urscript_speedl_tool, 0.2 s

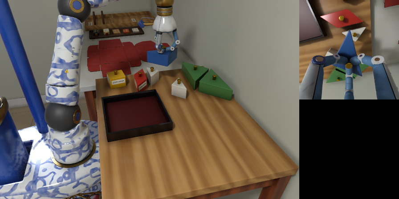R 52 373 898, 1 100 1, 50 -1 87, 7, tips 0 -13 132, 10 6 132, -9 6 132. Base. Camera 1384, -1 56 83, 100 2 0

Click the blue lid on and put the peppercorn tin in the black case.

speedl(in_tool([-0.006, -0.033, -0.070, 0.00, -0.01, 1.58]), a=5)
rq_move(243)
set_thumb([0.000, 0.000, 0.000])
set_index([0.000, 0.000, 0.000])
set_middle([0.000, 0.000, 0.000])
set_base([0.000, 0.000, 0.00])
